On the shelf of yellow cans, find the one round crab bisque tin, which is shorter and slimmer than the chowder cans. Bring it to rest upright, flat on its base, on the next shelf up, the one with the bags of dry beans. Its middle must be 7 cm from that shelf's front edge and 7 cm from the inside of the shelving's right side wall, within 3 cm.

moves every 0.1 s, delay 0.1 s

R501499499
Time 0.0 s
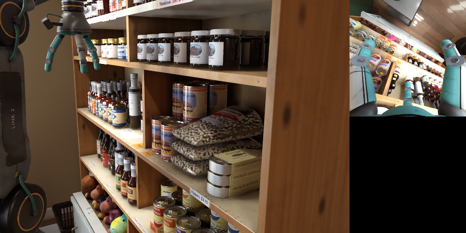C512 R430513478500600500450500587142t500418647i571541647m429541647e412487411

R501501499
R501504499e500505500
R501510500e500510500
R501515500e500517501
R501521500e500522500
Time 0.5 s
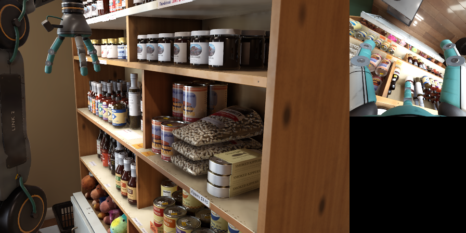C512 R430515478500600500450500587142t500418647i571541647m429541647e412488411

R500527499e500525499
R500532499e499527497
R500532499e499527497
R501530499e499527498
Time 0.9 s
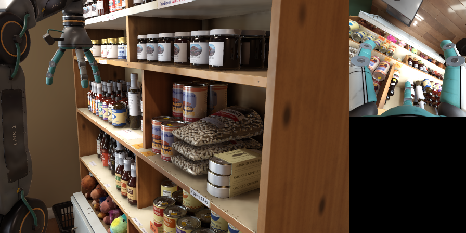C512 R430526478500600500450500587142t500418647i571541647m429541647e412497410

R501528499e500527499
R501525499e500527501
R500526500e500527501
R501525500e500527501
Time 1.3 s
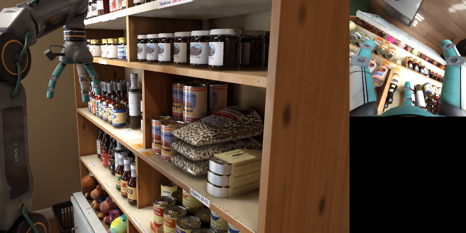C512 R430534478500600500450500587142t500418647i571541647m429541647e412504410

R501527500e500527500
R501526499e500527500
R500527499e500527500
R500526499e500527500
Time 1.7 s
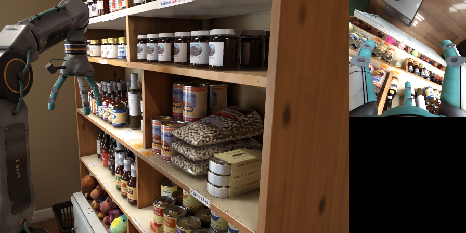C512 R430544478500600500450500587142t500418647i571541647m429541647e412515410

R500527499e500527500
R501526500e500527500
R501525500e500527501
R501525500e500527501
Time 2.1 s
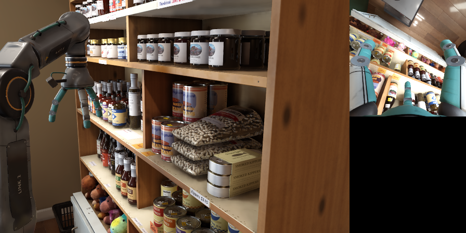C512 R430551478500600500450500587142t500418647i571541647m429541647e412522410

R501526499e500527500
R501527499e500527499
R501527499e500527500
R500526499e500527500
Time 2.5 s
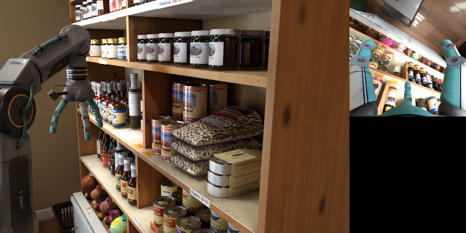C512 R430561478500600500450500587142t500418647i571541647m429541647e412533410

R500526500e500527500
R500525500e500527500
R501525500e500527501
R501523499e500527502
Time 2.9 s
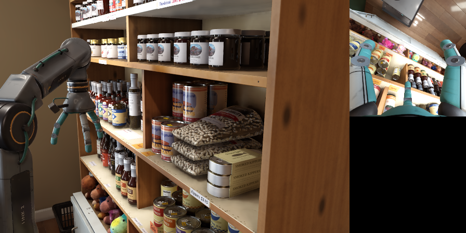C512 R430569479500600500450500587142t500418647i571541647m429541647e412540410

R501520499e501527503
R501514499e501520503
hold
hold
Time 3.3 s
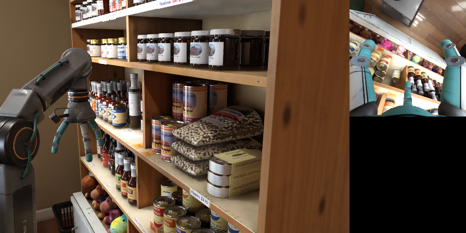C512 R430575478500600500450500587142t500418647i571541647m429541647e412548411

hold
hold
R503505502499496497500t500511500i491495500m509495500
R506511504499492494500t500512500i490494500m510494500
R510517507498487490500t500510499i491495499m509495499
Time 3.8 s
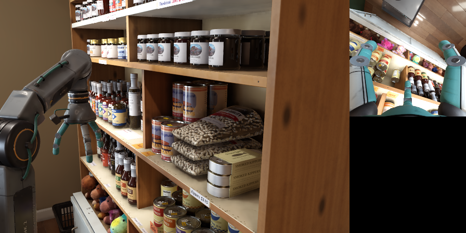C512 R431576479501600500448501586135t500425647i565538647m435538647e412549411

R512521509497484488500t500507499i491495499m509495499
R514523511497482486500t500506500i490494500m510495500
R514524512497481485500t500506500i489494500m511494500
R514523512497481485500t500506500i495497500m505497500
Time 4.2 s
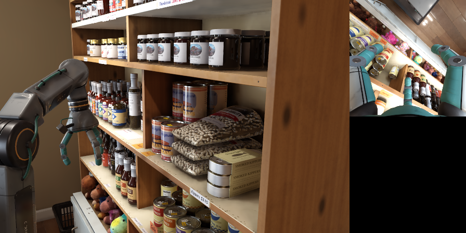C512 R435583482515599498435512575109t500435647i553531647m447531647e412549411

R513523512497481485500t500507500i496498500m504497500
R513523512497481485500t500508500i497498500m503498500
R513523512497481485500t500500501i494497500m505497500
R513522512497481484500t500510500i480489498m520489498
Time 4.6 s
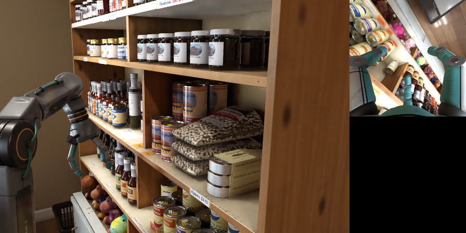C512 R440591486532595499423526559095t500444647i547527647m452527647e411549410

R513522513496481484500t500503500i499500500m501500500
R513522513496481485500t500503499i500499500m501500500
R513522513496482485500t500498500i509505501m491505501
R513521513496482485500
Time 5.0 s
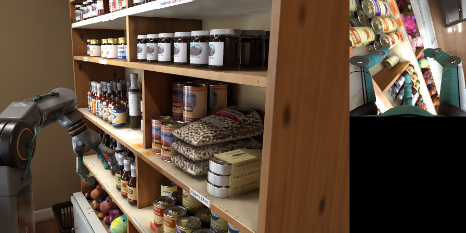C512 R444598491548588504419543540083t500447647i541524646m459524646e411549410

R512520513496481485500m496502500
R512520513496481485500
R511520512496481485500
R511520512496481485500
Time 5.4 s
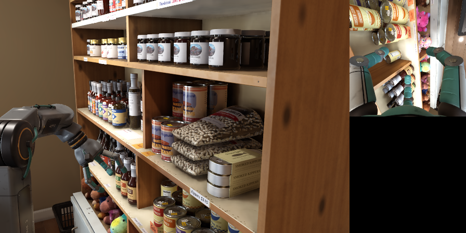C512 R449605495561578512421558520090t500446647i546526647m454527647e411549410

R511519512496481485500
R511518512495481486500
R511518512495481486500
R510517512495481486500
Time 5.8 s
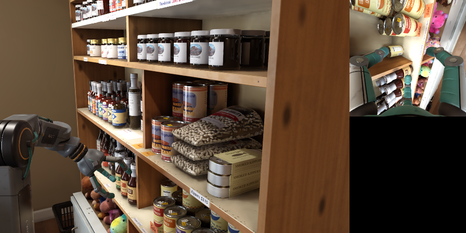C512 R453612500570567523431573499090t500446647i546526647m454527647e411549410

R510517512495481486500
R510516512495480486500
R510516511494480486500
R510515510494480486500
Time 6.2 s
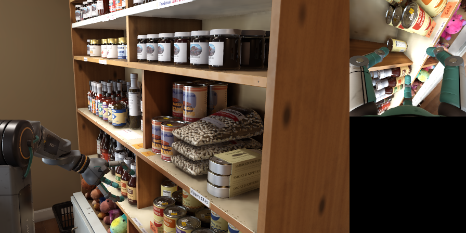C512 R456617505574557536446582480090t500446647i546526647m454527647e411549411

R510514510493481486500
R510514510493481487500
R509513510493481487500
R508513509493481487500
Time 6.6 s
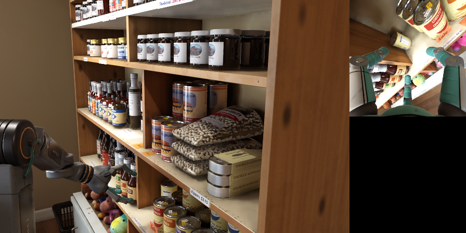C512 R459621508574550546463586466090t500446647i546526647m454527647e411549412

R508512508492481487500
R508512508492481488500
R508511507491481488500
R507511506491481488500
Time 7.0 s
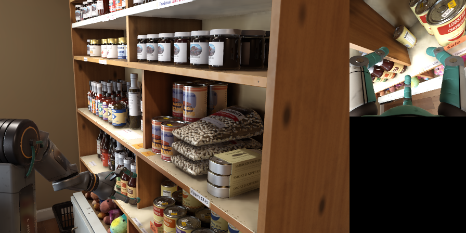C512 R461625512569544557485587452090t500446647i546526647m454527647e411549414

R506511506491481488500
R506510505492482489500
R505510504492484490500
R503506502495489493500
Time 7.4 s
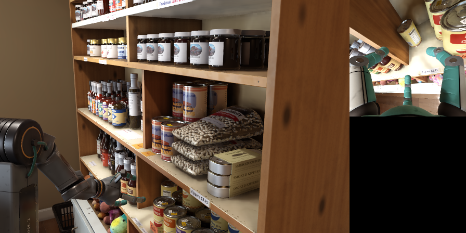C512 R463629514561541568510581442090t500446647i546526647m454527647e413549416

R502503501497494496500
hold
hold
hold
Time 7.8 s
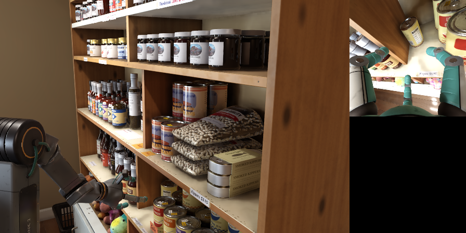C512 R464630515559541570516579441090t500446647i546526647m454527647e413549416

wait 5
R506500504501501501500t500499500i501501500m499501500
R512502509501503503500
R521505517502505505500
R528507523502507506500m499500500
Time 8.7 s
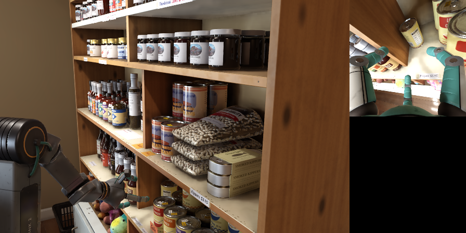C512 R466630517559541569513580441092t500446647i546527647m454527647e413550418

R534510527503507506500
R538511528503507505500
R539511528502505504500
R538510526501504503500
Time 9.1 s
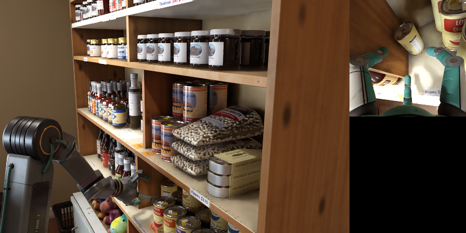C512 R478634527562543565503582443092t500446647i546527647m453527647e420552432

R533508521501503502500
R526506515
R516503509
hold
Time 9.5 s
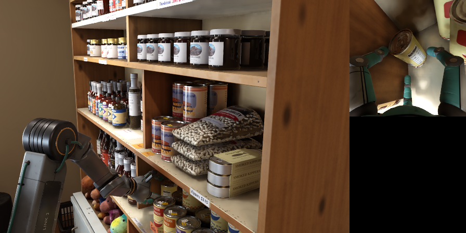C512 R487636533563544564500582443092t500446647i546527647m453527647e424555439

hold
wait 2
R504499502
R508500505500501500500
R513501507
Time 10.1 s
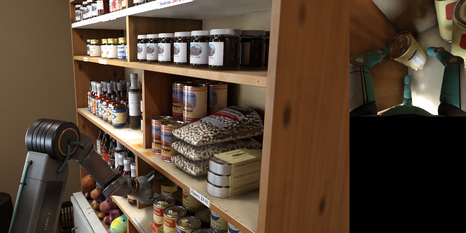C512 R488636533563544564500583444092t500446647i546527647m453527647e425556440

R514501508499502500500
R515500508499503499500
R515500508498504498500
R516499507497505497500
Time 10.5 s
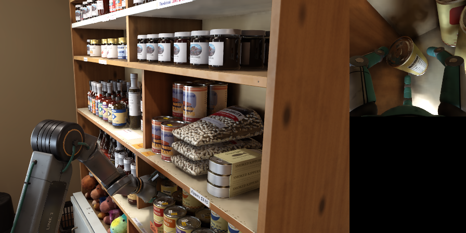C512 R493637537565544562499582443092t500446647i546527647m453527647e428558444

R516500506496506497500
R516499506495507496500
R514499505495508496500
R510500503m502501500
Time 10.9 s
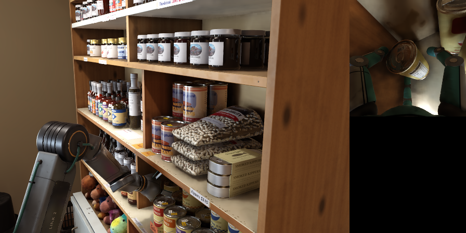C512 R498637538569545557498580440093t500446647i546527647m451527647e429559447

Rm503501500
hold
R501499499500501500500m503501500
hold
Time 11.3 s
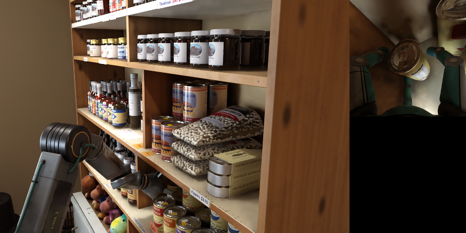C512 R500637539573545552497578437093t500446647i546527647m453527646e429561450

hold
hold
hold
R501502500m499499500
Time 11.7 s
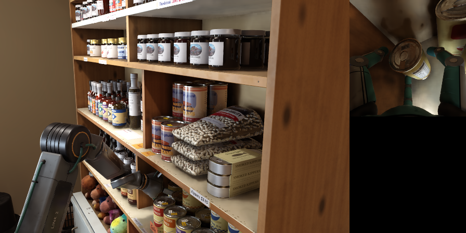C512 R500637539573545551496578437092t500446647i546527647m454528646e429561450

R501505500499500499500
R502507500499501499500
R501506500
R501504500
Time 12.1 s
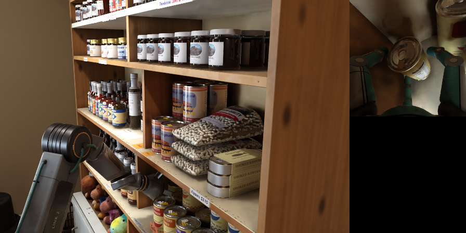C512 R501639539574545551496577437092t500446647i546527647m453527646e430561451

hold
hold
hold
Rt500511500i491494500m510495500
hold
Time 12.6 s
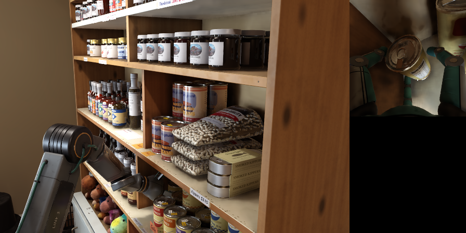C512 R501640540574544550496577437092t500446647i546527647m453527646e430562452

Rt500502500i498498500m504498500
Rt500508499i487493498m512494499
Rt500516497i476487494m521489495
Rt500519496i473485493m524488494
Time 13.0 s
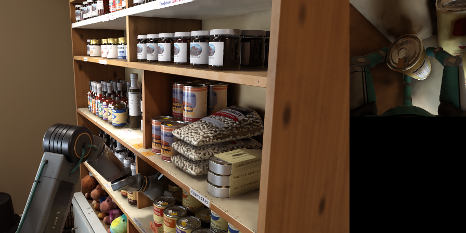C512 R501640540574545550496577437080t500451646i544525647m460521646e430562452

R499498499t500517497i472485493m521492496
R499496499t500513498i472485493m518498497
R498492498t500510499i474486494m518500497
R497488497t500509499i475485494m519502496
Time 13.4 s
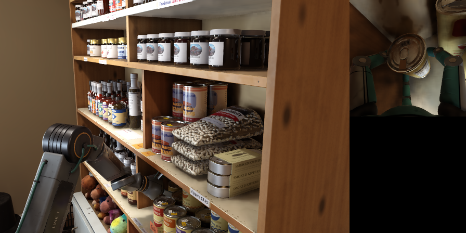C512 R501639540574545550496577437073t500458645i544526647m463516646e430562452

R496488496t500506500i477484495m518504497
R497490497t500504500i479483496m517505498
Rt500502500i480484496m515506498
Rt500501500i481485497m513507498
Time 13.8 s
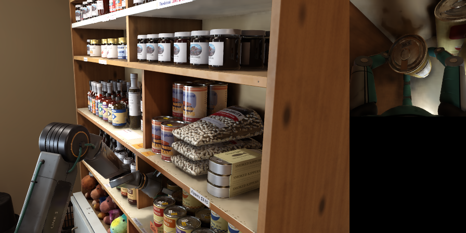C512 R500636539574545550496577437073t500459646i546527647m464518646e429560450

Rt501500500i481486497m512508498
Rt501500500i481487497m511507498
R499498498t501501500i479487497m511506498
R494496495499498501500t501506499i468482492m515499497
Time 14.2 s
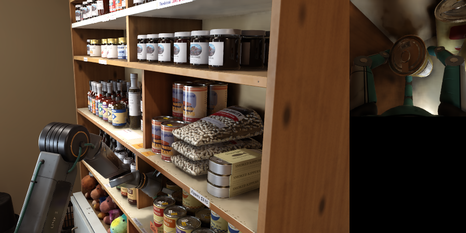C512 R499636539574545550496577437076t500458646i548526647m465524646e429560450

R487494490497495503500t501508498i465480490m517497496
R477490483495490505500t501508499i468482492m518497496
R470488477494487506500t501506499i473485494m518499496
R464487472493484507500t501504499i474485495m517500496
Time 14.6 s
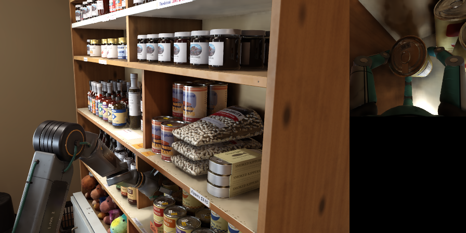C512 R493634535567550554499574433075t500459646i546527647m465523646e426556442

R461488470493481507500t501503500i475486496m516501497
R460489468494479507500t501503500i476486496m515501497
R459490467495478506500t501503500
R461491465495478506500t501504500i474485495
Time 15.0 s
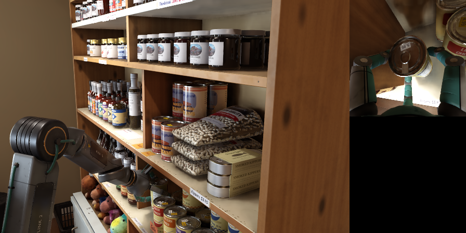C512 R480631525550558564509570429076t500458646i546527647m465523646e420551426

R463493462496478505500t501504500
R467494458497478505500t501504499i474486495
R470493454499478504500t501504499i476487495
R475489447502477503500t501503499i476487496
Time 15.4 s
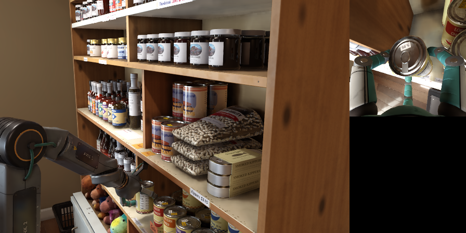C512 R469629514533563570521568430075t500458646i546527647m464523646e415549414

R480484442504477502500t501503499
R488476438505480500500t501503500i475486495
R496469437506483498500t501503500i472485494
R504463438505488497500t501503500m516500497
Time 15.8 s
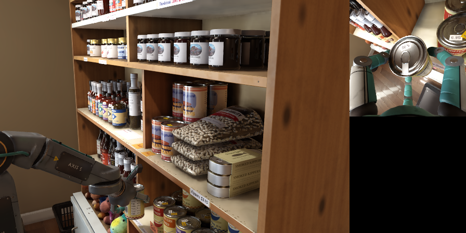C512 R463623496514560579536571440075t500458646i546527647m464523646e404549401

R511459439504492497500t501504500i474486495
R516457441503497498500t501503500i475486496
R520456443502501499500t501503500i476487496m515500497
R523456445501505499500t501503499
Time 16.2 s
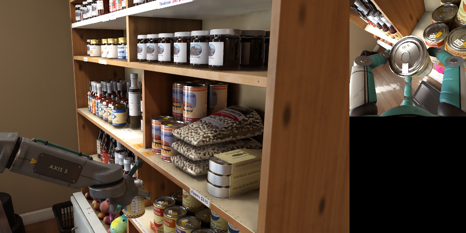C512 R466610476508555583543573447076t500458646i546527647m464523646e391551400

R525455446500508500500t501503499i477487496
R527455446499512500500t501502499m514501497
R528455447499514500500t501502500i475486496
R529456447498517500500t501503500i473486495m515500497
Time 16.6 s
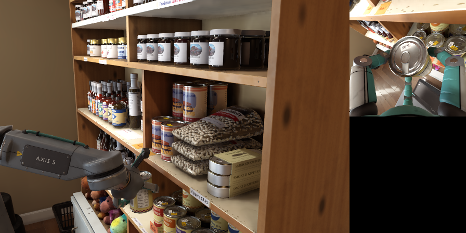C512 R475594457518555582537573443076t500458646i546527647m464523646e386552408

R530456448498519500500t501503500i472485494m516500497
R530456448498521500500t501504500i474486495
R531457448498523499500t501503499i475487495
R533458449498524499500t501503500i476487496
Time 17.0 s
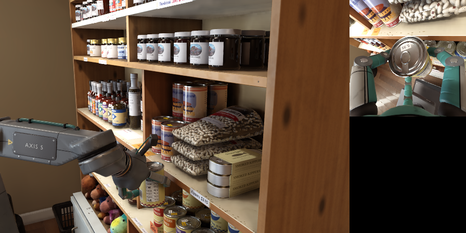C512 R484582442532557576525572435075t500459646i546528647m464523646e387552413

R535460450499525499500t501502500m515500497
R538462450499525498500t501502500i477487496
R542466451500525498500t501502499
R547470453500524498500t501502499m514501497
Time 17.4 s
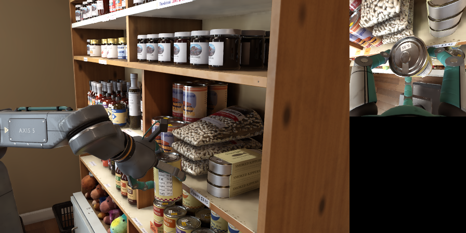C512 R495570426552557563508571430076t500458646i546528647m464523646e391551415

R553475457501523498500t501502500i476487496
R557481463502520498500t501503500i473485495m516500497
R559488471502517498500t501504500i471484494
R560495479502513498500t501504500i474486495
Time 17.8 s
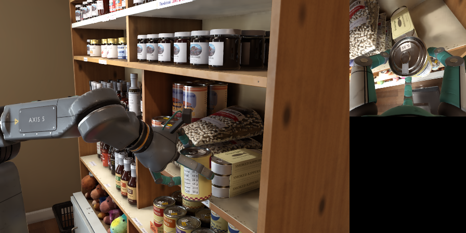C512 R512562412566556550492571430076t500458646i546527647m464523646e400550412

R560501485502511498500t501503499i475487495
R559506491502509498500t501503500i476487496
R556509496502508498500t501502499i477487496m515500497
R547509499t501502500
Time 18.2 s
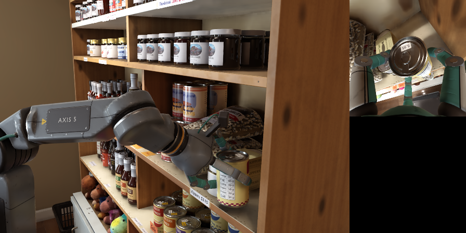C512 R534564408573554542484573434076t500459646i545528647m464523646e416549406

R536508500501504499500t501502499
R522504500t501502500i475486496
Rt501502500i475486495
R503500500t501503500i474485495m516500497
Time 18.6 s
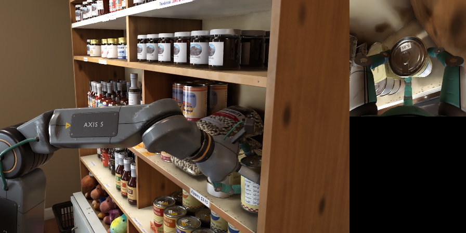C512 R543566408574553540483574435076t500458646i545528647m464523646e422550404

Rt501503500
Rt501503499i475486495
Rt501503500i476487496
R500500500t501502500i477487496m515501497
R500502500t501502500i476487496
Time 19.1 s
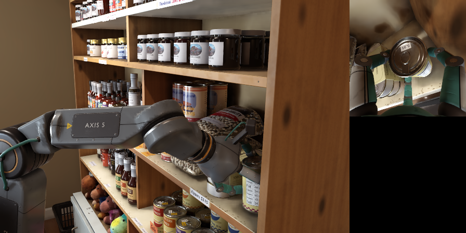C512 R543566408575553540483574435076t500458646i545528647m464523646e423550404

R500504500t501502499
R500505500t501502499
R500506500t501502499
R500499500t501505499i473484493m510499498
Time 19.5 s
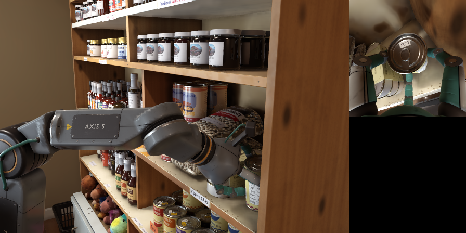C512 R543568408575553540483574435066t500455646i534524646m474525644e422550404

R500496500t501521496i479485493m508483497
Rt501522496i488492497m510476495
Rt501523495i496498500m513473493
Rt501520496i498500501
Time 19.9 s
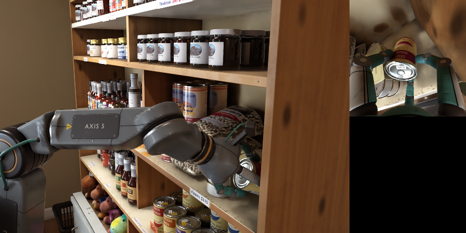C512 R543567408575553540483574435058t500456646i521515643m468526646e422550404

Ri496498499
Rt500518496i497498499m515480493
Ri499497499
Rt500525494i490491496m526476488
